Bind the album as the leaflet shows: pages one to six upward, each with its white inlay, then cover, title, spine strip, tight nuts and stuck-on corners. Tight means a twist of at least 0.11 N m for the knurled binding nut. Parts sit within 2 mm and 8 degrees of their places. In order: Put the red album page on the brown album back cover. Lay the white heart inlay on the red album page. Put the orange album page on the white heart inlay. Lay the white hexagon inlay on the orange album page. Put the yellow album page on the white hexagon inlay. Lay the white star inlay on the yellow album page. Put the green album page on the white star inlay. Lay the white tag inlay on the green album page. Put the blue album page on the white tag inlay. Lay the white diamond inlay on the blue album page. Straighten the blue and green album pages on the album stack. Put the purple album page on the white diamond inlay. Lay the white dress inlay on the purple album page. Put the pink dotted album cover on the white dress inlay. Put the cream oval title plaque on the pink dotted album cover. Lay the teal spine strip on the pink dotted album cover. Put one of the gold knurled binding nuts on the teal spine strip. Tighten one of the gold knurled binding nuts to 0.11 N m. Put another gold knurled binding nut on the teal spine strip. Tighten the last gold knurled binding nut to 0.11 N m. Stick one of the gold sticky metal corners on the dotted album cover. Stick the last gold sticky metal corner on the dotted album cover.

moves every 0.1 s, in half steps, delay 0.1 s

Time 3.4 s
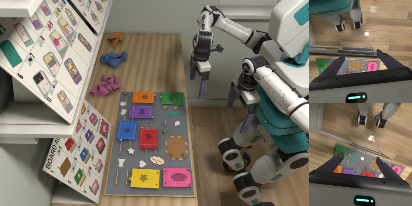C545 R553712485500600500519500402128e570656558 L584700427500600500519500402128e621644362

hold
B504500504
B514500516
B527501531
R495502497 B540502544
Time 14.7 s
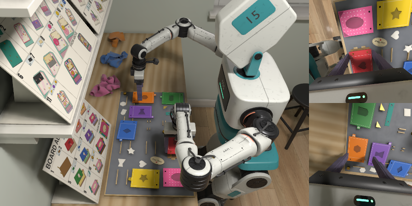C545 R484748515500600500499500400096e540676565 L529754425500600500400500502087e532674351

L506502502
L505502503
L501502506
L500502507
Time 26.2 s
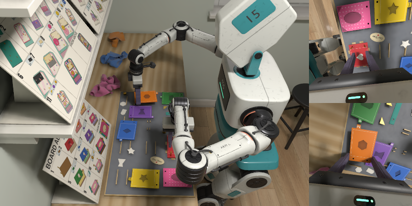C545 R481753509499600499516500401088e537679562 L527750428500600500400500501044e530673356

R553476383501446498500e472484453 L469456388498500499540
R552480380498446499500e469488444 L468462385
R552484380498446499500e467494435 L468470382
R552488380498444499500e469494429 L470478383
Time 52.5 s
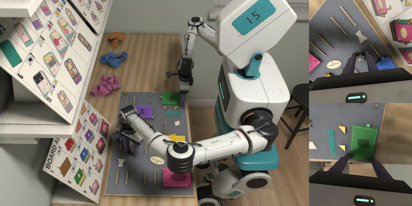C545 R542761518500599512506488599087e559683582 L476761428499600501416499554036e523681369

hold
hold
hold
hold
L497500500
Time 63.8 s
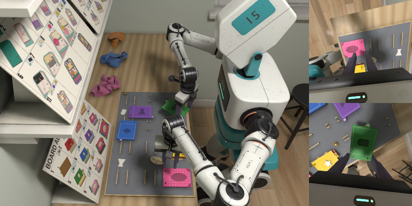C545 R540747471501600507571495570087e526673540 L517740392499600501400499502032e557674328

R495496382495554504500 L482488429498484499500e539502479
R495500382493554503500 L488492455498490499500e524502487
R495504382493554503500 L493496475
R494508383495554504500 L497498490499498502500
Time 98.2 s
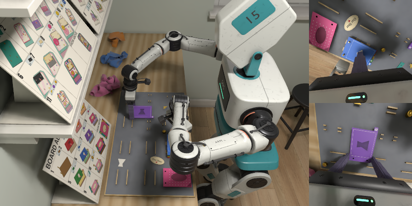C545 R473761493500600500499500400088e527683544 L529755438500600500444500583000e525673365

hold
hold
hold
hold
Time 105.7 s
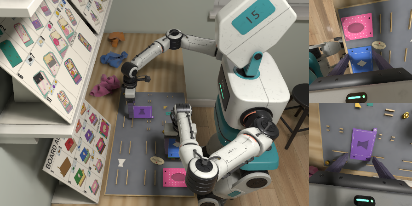C545 R474756493499600500499500400098e527681545 L529750419500600500400500501087e536671347

R553482449500466500460 L499498404
R573478427498452499500 L498496406
R587478412500444497463 L499498418
R592484408501440498500e488486465 L497498434
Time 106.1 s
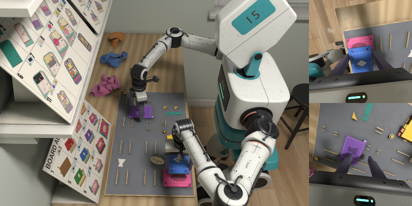C545 R490751477499600500534500406058e527678542 L529750397500600501400500501087e558675328

R592490408500438500500e487484456 L497498452
R593496409500440497500 L499498470
R593502409500440497500 L500500483
R592508408498440499500
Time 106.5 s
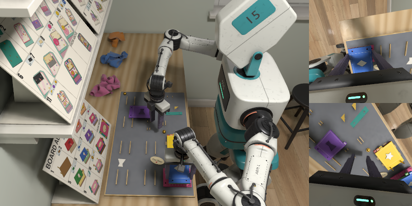C545 R510750457500600500573501432046e523676530 L528750389500600500400500501087e565677324

R584514415498446499500
R571516430498454499500
R554512448498464499500
R535508464500478500500
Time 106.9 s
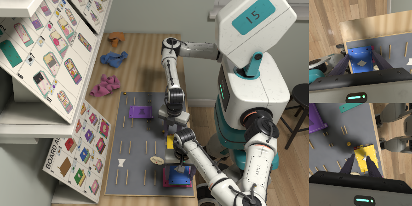C545 R526753441500600500592500462046e522678516 L528750389500600500400500501087e565677324

R519506479500488500500e500498476
R509504491498494499500e501496488
R504502498
hold
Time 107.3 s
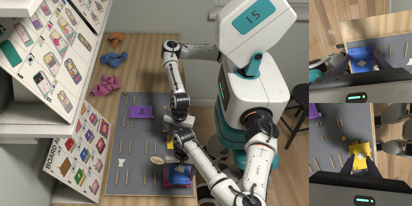C545 R529754438500600500595500467046e522678513 L528750389500600500400500501087e565677324

R500498500500500500500
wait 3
R500500500500500500460
R500500500500500500460
R500500500500500500460
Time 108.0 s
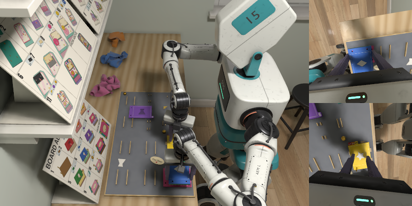C545 R529753438500600500595500468043e522678513 L528750389500600500400500501087e565677324

R500500500500500500460
R500500500500500500479
hold
R498510499
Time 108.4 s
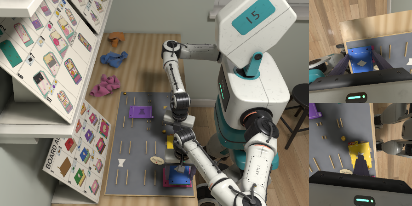C545 R529753438500600500595500468000e522678513 L528750389500600500400500501087e565677324

R500526497
R500528497
R500518497
R500510500
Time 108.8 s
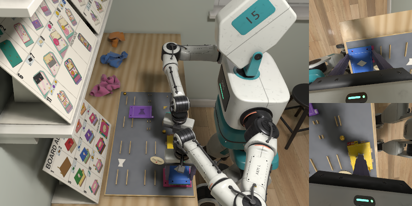C545 R529758438500600500595500468000e522680512 L528750389500600500400500501087e565677324

hold
hold
R500506503
R501506506
R500506507
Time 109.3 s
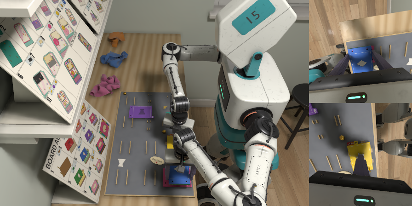C545 R529758438500600499595500468000e522680512 L528750389500600500400500501087e565677324

hold
R501506506
R500498503
R500494503
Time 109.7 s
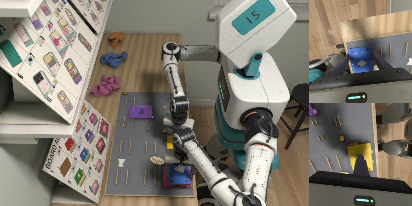C545 R529759438500600499595500468000e522681513 L528750389500600500400500501087e565677324

R500488500
R500484500
R500488500500500500540
R500494500500500500540
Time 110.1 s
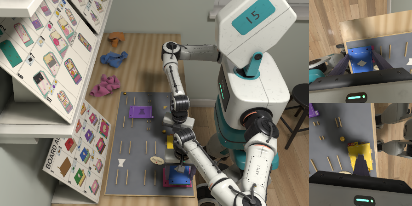C545 R529756439500600500595500468000e522679513 L528750389500600500400500501087e565677324

R500498500500500500540
R500500500500500500540
R500500500500500500540
R500500500500500500531
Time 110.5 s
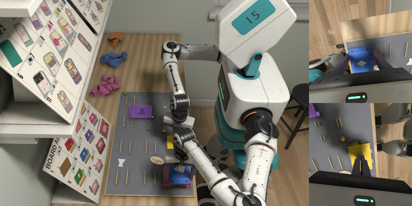C545 R529756439500600500595500468026e522679513 L528750389500600500400500501087e565677324

hold
hold
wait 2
R480494518500512500540 L499500512
R458486542500528500540 L500500527e472486515
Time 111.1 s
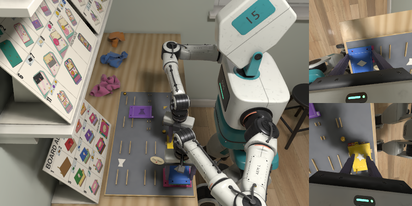C545 R529756439500600500594500467056e522679515 L528750389500600500400500501087e564677324

R435478564500542500531 L502500550
R418476582500552500500 L502500567
R410480590500558500500 L500502583
R408484592500560500500e517488570 L500502593
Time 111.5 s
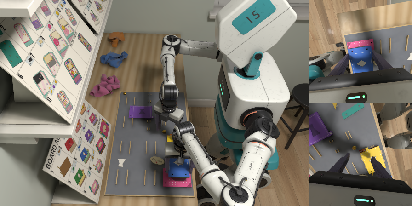C545 R515752452500600500581500441086e523677527 L529750399500600499400500501087e555674330

R407488591500560500500e516490558 L502502594e422480577
R408492589500560500500e515494548 L504502588
R410500590502560501500 L503500576
R411504589502558501500 L503500558
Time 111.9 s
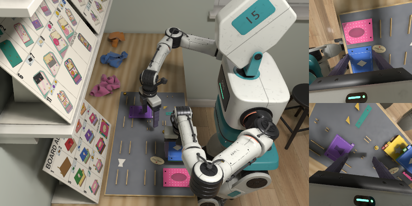C545 R492749474500600499540499408098e527676542 L529751421500600499400500501087e534670350

R422506577502550501500 L500500539
R436508563502542501500 L499502522
R456508545502530501500 L500504510
R473506528502518501500 L500504503
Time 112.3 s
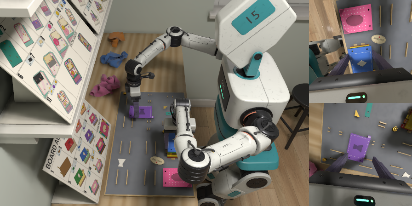C545 R476751490501600500505500400098e528678545 L529751429500600500400500501087e531670355

R485502514502508501500 L500504500
R494500505500504500500
R497500500 L500502500
hold
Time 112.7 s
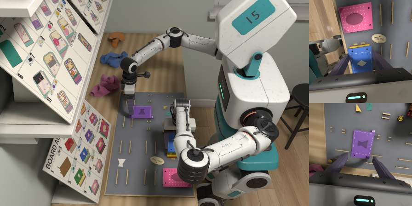C545 R473751493501600500498500400098e528678545 L529752429500600500400500501087e530670355

hold
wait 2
L500502500
L500504500
L501506498
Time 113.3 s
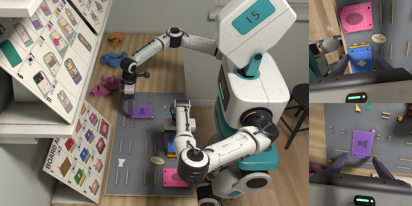C545 R473751493500600500498500400098e527678545 L529752429500600500400500501087e530671355

L500506500
L500506500
L500506500
L500506500
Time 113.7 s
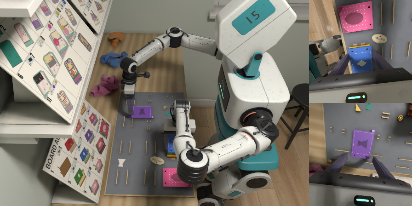C545 R473751493500600500498500400098e527678545 L529754429500600500400500501087e530671355

L500506500
L500504500
L500504500
hold
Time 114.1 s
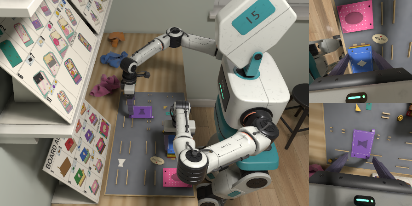C545 R473751493500600500498500400098e527678545 L529755429500600500400500501087e530672355

hold
hold
L500502500
L500504500
L500504500
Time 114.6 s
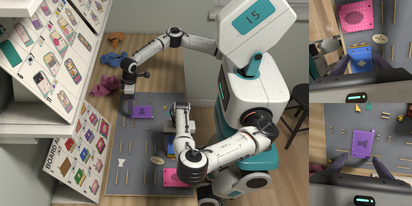C545 R473751493500600500498500400098e527678545 L529756429500600500400500501087e530672356

L500504500
hold
hold
hold
L500506500
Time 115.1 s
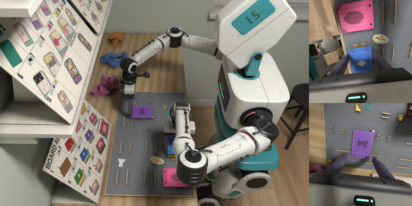C545 R473751493500600500498500400098e527678545 L529756429500600500400500501087e530673356

L500510500
L500512500
L500510500
L500506500
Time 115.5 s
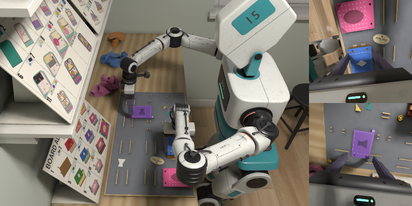C545 R473751493500600500498500400098e527678545 L529759429500600500400500501087e529674356

L500502500500500500510
hold
L500500500
hold
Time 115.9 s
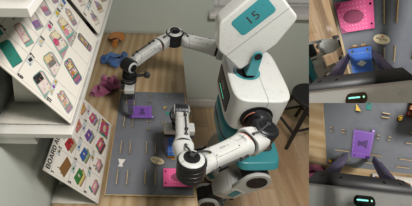C545 R473751493500600500498500400098e527678545 L529759429500600500400500501097e529674356

hold
hold
R501522498 L500488500
R501542498502500501500 L500472500
R501544498 L500460500
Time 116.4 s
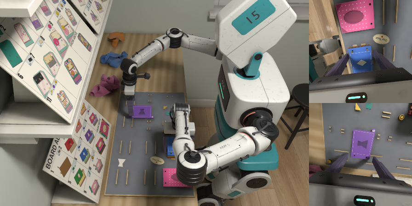C545 R474756493500600500498500400098e527681544 L529756429500600500400500501097e530673355

R500532500e500508500 L496456495500496500460e506488499
R500520500 L471464475500474500460e520478475
R500510500 L441476451501448498460
R500506500 L418478432500428500460
